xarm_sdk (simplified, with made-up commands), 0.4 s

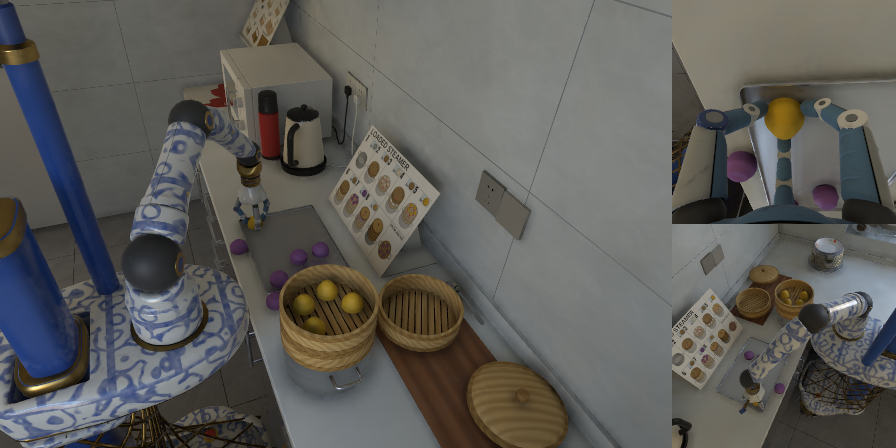R 351 465 23, 0 0 -100, 84 -54 0, 43, tips 0 -29 146, 26 15 146, -26 15 146. Base. Camera 121 -741 968, 31 72 -62, 93 -37 3
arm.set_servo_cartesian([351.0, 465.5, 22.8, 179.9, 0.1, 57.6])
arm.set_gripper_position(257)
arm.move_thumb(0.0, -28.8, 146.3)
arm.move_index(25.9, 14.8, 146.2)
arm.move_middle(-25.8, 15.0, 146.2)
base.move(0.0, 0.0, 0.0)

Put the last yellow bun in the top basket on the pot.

arm.set_servo_cartesian([354.3, 435.3, 92.4, 178.9, 0.5, 55.0])
arm.set_gripper_position(170)
arm.move_thumb(0.0, -23.7, 145.0)
arm.move_index(18.9, 10.8, 144.0)
arm.move_middle(-20.0, 11.7, 143.8)
base.move(0.1, 0.0, 0.0)
